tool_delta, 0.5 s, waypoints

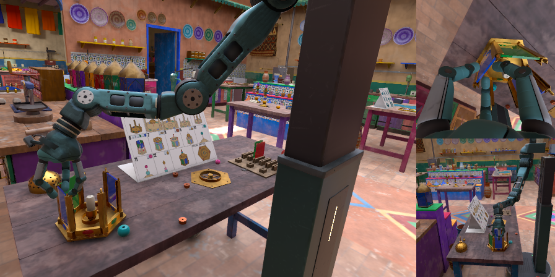R -360 337 581, -6 100 -2, 64 5 76, 28, tips 0 -22 152, 20 12 152, -19 11 152. Base. Camera 466, 2 29 96, 100 -6 0

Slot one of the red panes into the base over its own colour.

R503524451499500513499t500500500i500499500m500500500 B500500500
